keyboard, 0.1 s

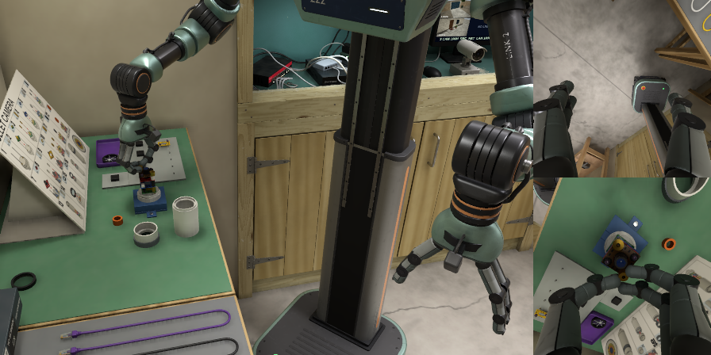R -302 690 1128, -1 100 -3, -57 -3 -82, 0, tips 0 -10 129, 12 12 131, -12 2 128. L 276 538 548, 0 100 0, -82 0 58, 126, tips 0 75 145, 12 -74 147, -12 -74 147. Base. Camera 1627, 1 53 85, 100 -3 0

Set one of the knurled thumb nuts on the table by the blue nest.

R> r2 x1
